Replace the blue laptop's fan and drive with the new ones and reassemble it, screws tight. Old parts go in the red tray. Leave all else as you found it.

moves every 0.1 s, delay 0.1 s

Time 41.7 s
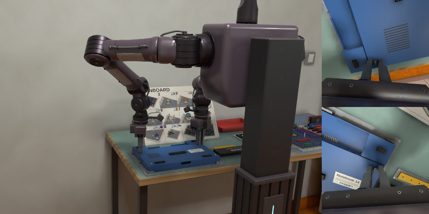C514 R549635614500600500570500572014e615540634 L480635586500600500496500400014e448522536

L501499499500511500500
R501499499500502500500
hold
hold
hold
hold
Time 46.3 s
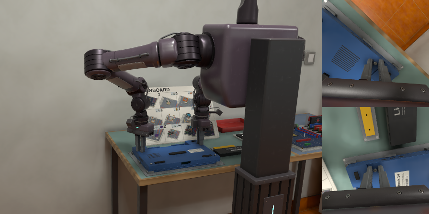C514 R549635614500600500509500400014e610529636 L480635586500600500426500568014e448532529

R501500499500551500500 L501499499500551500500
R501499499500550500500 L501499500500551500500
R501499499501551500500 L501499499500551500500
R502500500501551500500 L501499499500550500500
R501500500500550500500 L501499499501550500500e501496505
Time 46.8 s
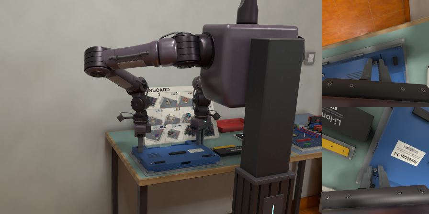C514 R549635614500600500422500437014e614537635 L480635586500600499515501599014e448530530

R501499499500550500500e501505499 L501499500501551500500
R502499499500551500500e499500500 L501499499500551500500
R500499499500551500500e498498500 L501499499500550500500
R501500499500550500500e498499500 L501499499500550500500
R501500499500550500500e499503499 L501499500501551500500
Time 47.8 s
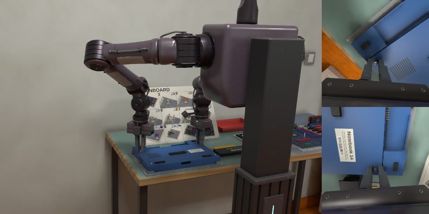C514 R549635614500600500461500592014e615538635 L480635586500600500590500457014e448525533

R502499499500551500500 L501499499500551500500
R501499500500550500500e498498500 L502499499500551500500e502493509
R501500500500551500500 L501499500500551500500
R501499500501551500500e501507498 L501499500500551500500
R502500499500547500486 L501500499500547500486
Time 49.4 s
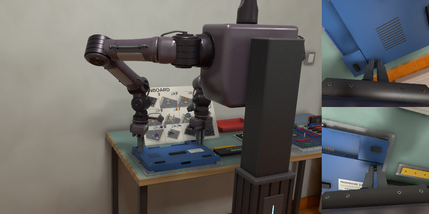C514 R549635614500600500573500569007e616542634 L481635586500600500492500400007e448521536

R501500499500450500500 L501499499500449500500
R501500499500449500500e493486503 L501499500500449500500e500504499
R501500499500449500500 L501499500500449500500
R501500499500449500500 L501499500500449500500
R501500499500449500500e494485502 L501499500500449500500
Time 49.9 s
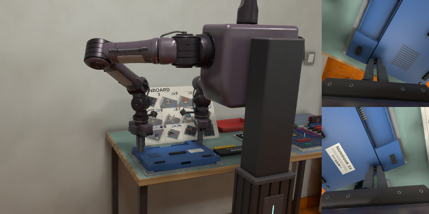C514 R549635614500600500484500599007e612534636 L481635586500600500578499438007e448524534

R501500499500449500500 L501499500500449501500
R501500499500449500500 L501499500500449501500
R501500499499449500500e490484500 L501499500500449500500e500503499
R501500499499450500500 L501499500500450500500
R501500499500450500500 L501499500500449501500
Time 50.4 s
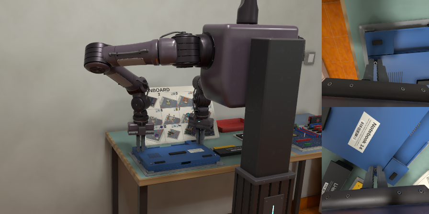C514 R549635614500600500405500532007e607524636 L481635586501600500592500540007e448528532

R501500499500449500500e489484498 L501499500500449501500
R501500499500449500500 L500499500500449500500
R501500499500449500500e495494500 L500499500501449500500
R502500499500449500500e501501500 L500499500500449501500e500503500
R502500499500449500500e501500501 L500499500500449501500
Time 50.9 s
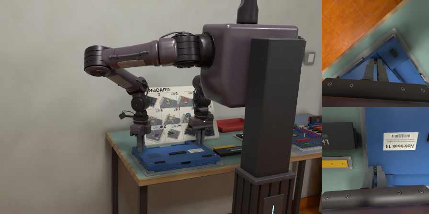C514 R549635614500600500421500439007e603518635 L481635586501600500518500598007e448530530

R502500499499449500500e501501501 L500499499500449501500
R502500499499449500500e500501500 L500499499500449501500
R502500499500450500500e499499500 L500499499500449500500
R502500499500450500500e501501501 L500499499500449500500
R502500499500449500500e500501500 L501499499500450501500
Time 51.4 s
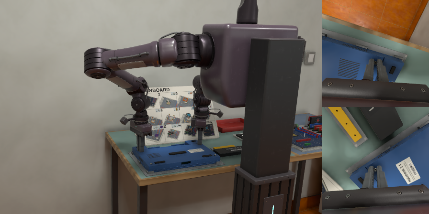C514 R549634614500600500497500400007e603518635 L481635586501600500435500576007e448532529

R502500499500449500500e500503500 L501499499499449501500
R502500499500449500500e500501500 L501499499500449500500
R502500500500449500500e497500499 L501499499500449500500
R502500500500449500500 L501499499500449500500
R502500500500453500510 L501499499500453500510
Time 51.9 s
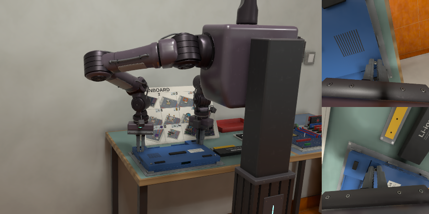C514 R549634614500600500581500442007e603517635 L481635586500600500401500489007e448534528

R502500500500472499507 L501499499500472500507
hold
R501500500500499500500 L501500499500499500500
R501500500500504500500 L501500500500504500500
R501499500500522500500 L501499500500522500500
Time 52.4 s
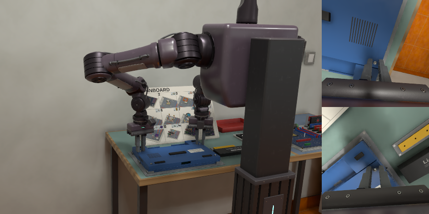C514 R549635614500600500599500483014e600514634 L480635586500600500415500447014e448535527

R501499499500541500500 L502499500500541500500
R501500499501550500500 L502499499500549500500e500496506
R501500499501551500500 L501499499500551500500
R501499499500550500500 L501499500500551500500
R501499500500550500500 L501499499500551500500
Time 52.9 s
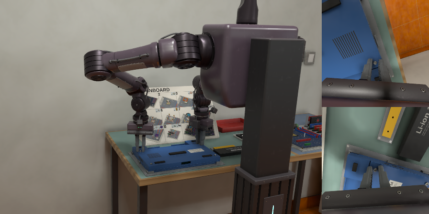C514 R549635614500600500562500422014e605521636 L480635586500600500401500516014e448533528

R501500500501551500500 L501499499500551500500e500495505
R501500499501551500500 L501499499501550500500
R501499499500551500500 L501499500501550500500
R501499499500551500500 L501499499500551501500
R501500500500550500500 L501499500500551501500e500495507
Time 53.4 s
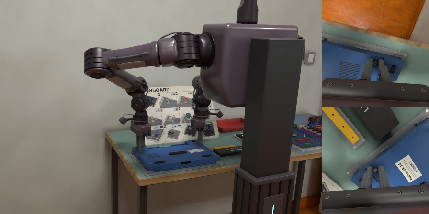C514 R549635614500600500470500405014e610530636 L480635586500600500458500591014e448531529

R501500500501550500500 L501499500500551500500
R502499500501551500500 L501499500500551500500
R501499499500551500500e505510498 L501499499500551500500
R501500499500550500500 L501499499500550500500
R501500499501550500500e498502499 L501499499500550500500
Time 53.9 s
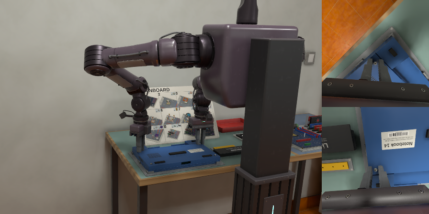C514 R549634614500600499404500471014e614538635 L480635586500600500552500585014e448529531

R501500499500551500500e498499500 L501500499500551500500
R501499500500551500500e498496501 L501499499500551500500
R501499499500551500500 L501499500500551500500
R501499499500550500500e499501500 L502499500500551500500e501494506
R502500499500551500500e499500500 L501499499500550500500
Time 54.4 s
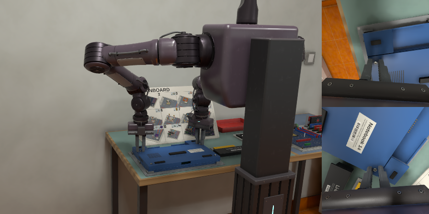C514 R549634614500600500423500563014e615539635 L480635586500600500600500505014e448527532

R501499499501551500500e497498500 L501499499500550500500
R501500499500551500500e499502499 L501499499500551500500
R501499500500551500500e500500500 L501499500500551500500
R502499499500551500500e500500500 L501499499500551500500
R501499499500550500500e499499500 L501499499500551500500
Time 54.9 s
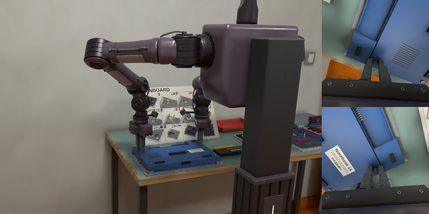C514 R549635614500600500510500600014e614539635 L480635586500600500560500420014e448524535

R501500499500550500500e499500500 L501499500500551500500
R501499500501547500486 L502500500500547500486
R501499500500530500500 L501499499500529500500
R501500500500511500500 L501499498500511500500
R501500499 L501499499
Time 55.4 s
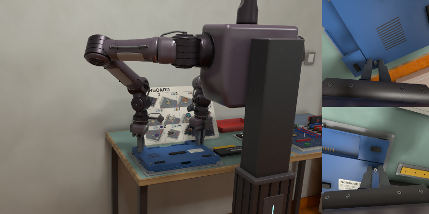C514 R549634614500600500580500560014e615540635 L480635586500600500481500402014e448521536

hold
hold
hold
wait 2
R502499499500479500500e497492502 L501499499500478500500
R501499499500457500500 L501499499500456500500
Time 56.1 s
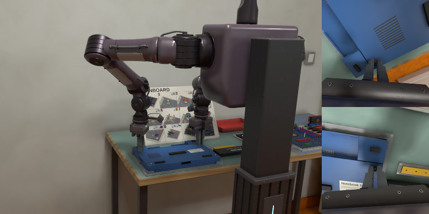C514 R549635614500600500581500558008e615541634 L481635586500600500478500402007e448521536

R502499499500449500500 L501499499500450500500
R502499499500449500500e493487502 L501499500500449500500
R502499499500449500500 L501499500500449500500
R502499499500449500500e492484502 L501499500500449500500e500504500
R502499499500449500500 L501499500500449501500
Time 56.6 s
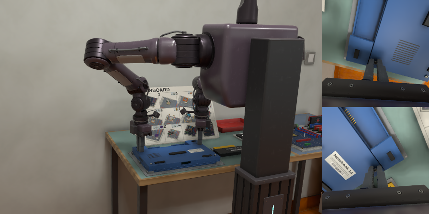C514 R549635614500600500493500600008e611531636 L481635586501600500572499430007e447525533

R502499499500449500500 L501499500500449501500
R502499499500449500500e490484500 L501499500500449500500
R502499499500449500500 L501499500500449500500
R501499500500449500500 L501499500500449501500
R501499500500449500500e487484498 L500499500500449501500e500503500
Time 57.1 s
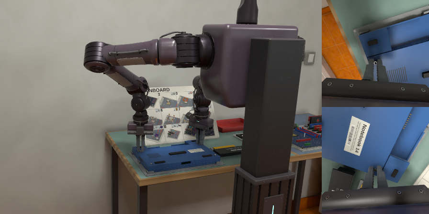C514 R549635614500600500419500558008e608525636 L481635586501600500599499512007e447527532

R501499500500449500500 L500499500500449500500
R501499500500449500500e491489498 L500499500500449500500
R501499500500449500500e495494499 L500499500500449501500
R501499500501449500500e500500501 L500499500500449501500
R501499500501450500500e501501501 L500499500500449501500
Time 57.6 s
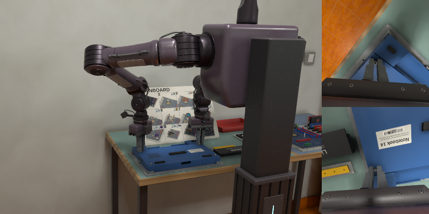C514 R549635614500600499407500465008e603518635 L481635586501600500546500589007e448529531

R501499500500450500500e499499500 L501499499500449501500
R501499499500449500500e499499500 L500499499500449500500
R501499499500449500500e499499500 L500499499500449500500
R501499499499449500500e500502500 L501499499500449501500
R501499499499449500500e500501500 L501499499500449501500
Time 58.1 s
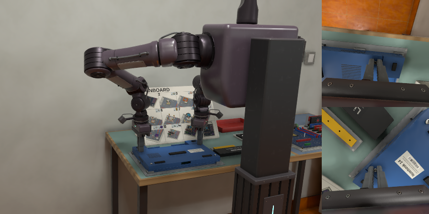C514 R549635614500600500477500403008e603518635 L481635586501600500451500587007e448531529

R501499499500449500500e499498500 L501499499500449500500
R501499499500449501500e500499500 L501499499500449500500
R501499499500449500500e499498500 L501499499500449500500
R501499499500449500500e500502500 L501499499500449500500
R501499499499449500500 L501499499500449500500
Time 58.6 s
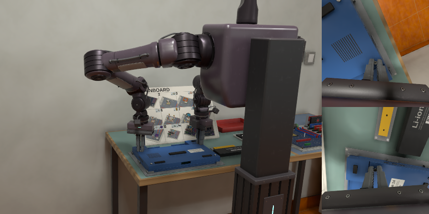C514 R549635614500600500568500427008e602517635 L481635586500600500400500508007e448533528

R501499499499453500510 L501499499500453500510e501503501
R501499499500471500506 L501499499500472500507
hold
hold
R502499500500504500500 L501499499500504500500
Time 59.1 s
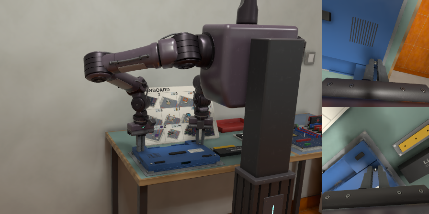C514 R549634614500600500599500483018e600514634 L480635586500600500415500447007e448535528

R501500500500522500500 L501500499500522500500
R501500500500541500500 L501499500500541500500
R502500500500550500500 L501499500500549500500
R502499499500551500500 L502499500500550500500e500496505
R501499499500550500500 L502499499500551500500
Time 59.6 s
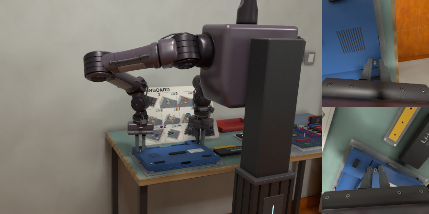C514 R549634614500600500577500436014e604519635 L480635586500600500400500496014e448534528

R501500500501550500500 L501499499500551500500
R501500499501551500500 L501500499500551500500
R501499499500551500500 L501499500500551500500e500495506
R501499500500551500500 L501499500501550500500
R502500500500551500500 L501499499501550500500
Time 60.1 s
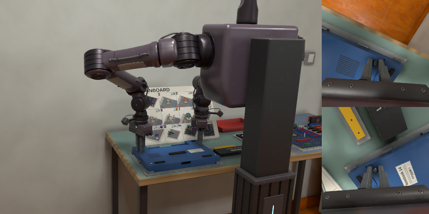C514 R549634614500600500489500401014e610528636 L480635586501600499441501581014e448532529

R501500499500550500500 L501499498500551501500
R501499499501550500500 L501499500500551501500e500495507
R501499499501551500500 L501499500500551500500
R501500499500551500500 L501499500500551500500
R501500499500550500500e501504499 L501499499500551500500
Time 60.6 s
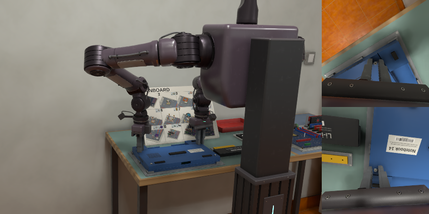C514 R549634614500600500412500453014e614537635 L480635587500600500534500594014e448529531

R501500499500550500500e499499500 L501499499500551500500
R501499500500551500500e498498500 L501499499500550500500
R502500499500551500500e499500500 L501499499500550500500
R501499499500551500500e500501500 L501499499500551500500
R501499499500551500500e499500500 L501499499500551500500
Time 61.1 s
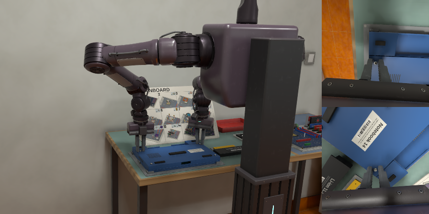C514 R549635614500600500412500547014e614538635 L480635586500600500597500525014e448527532

R501499500500551500500e500500500 L501499500500551500500
R501499499500551500500e498499500 L502499500500551500500
R501500499500551500500 L502499499500551500500
R501500499500550500500e499500500 L501499499500550500500e501493505
R502500500500551500500 L501499499500550500500
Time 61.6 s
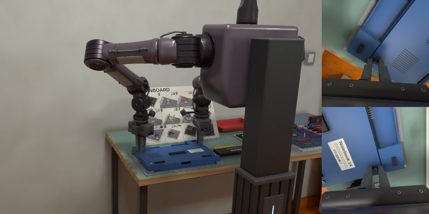C514 R549634614500600500490500599014e615539635 L481635586500600500574500433014e448525534

R501499500500551500500e497498500 L501499500500551500500
R501499499500551500500e497499500 L501500499500551500500
R501498500500547500486 L501499499500548500486
R502500499500530500500 L501499499500530500500
L501499500500510500500
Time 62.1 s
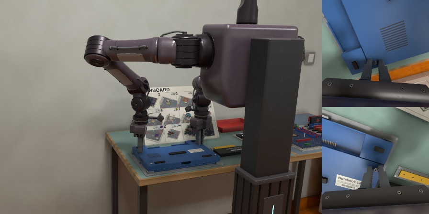C514 R549634614500600499575500566014e615540635 L480635586500600500488500401014e448522536

R501499499500502500500 L501499499500502500500
L501499499
hold
hold
hold
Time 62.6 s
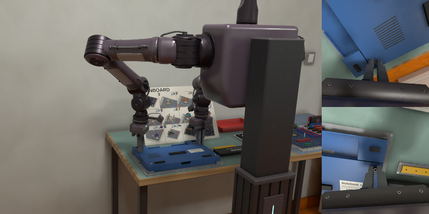C514 R549634614500600500582500558007e615541634 L480635586500600500478500402007e448521536

hold
R501500499500476500500 L501499499500477500500
R501500499500453500500e493486503 L501499499500454500500e500504499
R501500499500447500500 L501499499500447500500
R501500499500446500500 L501499499500446500500
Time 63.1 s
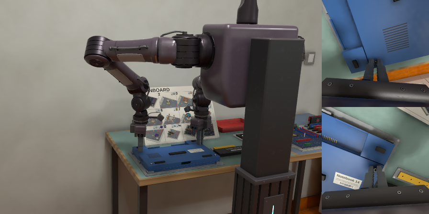C514 R549634614500600500556500583007e614538635 L480635586500600500513500401007e448522535

R501500499500445500500e492486502 L501499499500446500500
R501500499500445500500 L501499499500446500500
R501500499500446500500e491484501 L501499500500446500500e500504501
R501500499500446500500 L501499500500446500500
R501500499500446500500 L501499500500447500500
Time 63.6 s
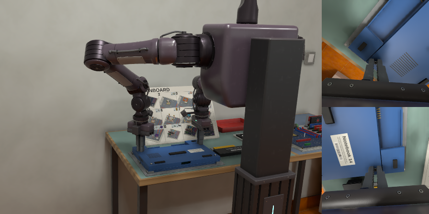C514 R549634614500600500457500590007e610529636 L481635586500600500592500461007e448525533

R501500499499446500500e491482500 L501499500500446500500
R501500499499446500500 L501499500500446501500
R501500499500446500500 L501499500500446501500
R501500499500445500500 L500499500500446500500e500503499
R501500499500445500500e494493500 L500499500500446500500
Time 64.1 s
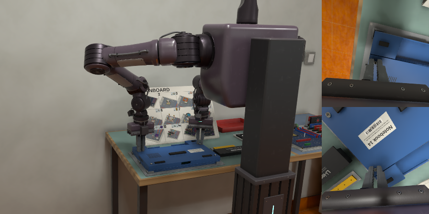C514 R549634614500600500400500508007e605520635 L481635586500600499580500559007e448529531

R501500499500446500500e500499501 L500499499500446501500
R502500499499446500500e499498500 L500499499500447501500
R502500499499446500500e499498500 L500499499500447501500
R502500499500446500500e502503501 L500499499500446501500
R502500499500446500500e500502500 L500499499500446501500
